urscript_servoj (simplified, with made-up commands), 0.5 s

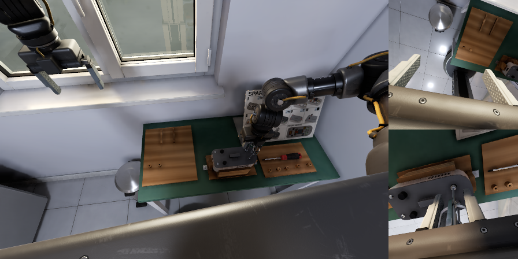R joints 82 47 -113 118 -67 -18 -17, 401 -310 174, 0 0 -100, -7 -100 0, 36. L joints 127 29 -119 100 -75 29 157, 531 253 481, 0 0 -100, 0 -100 0, 110. Torso joints 898. Base. Camera 119 -12 801, 54 -10 -84, -18 -98 0
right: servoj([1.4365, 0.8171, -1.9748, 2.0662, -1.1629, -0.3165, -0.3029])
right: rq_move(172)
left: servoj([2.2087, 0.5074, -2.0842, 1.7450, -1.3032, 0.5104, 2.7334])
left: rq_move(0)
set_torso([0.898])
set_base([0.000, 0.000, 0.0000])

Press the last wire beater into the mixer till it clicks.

right: servoj([1.4408, 0.8196, -1.9719, 2.0720, -1.1673, -0.3115, -0.2990])
right: rq_move(198)
left: servoj([2.2095, 0.5083, -2.0839, 1.7465, -1.3033, 0.5102, 2.7340])
set_base([0.000, 0.000, -0.0002])
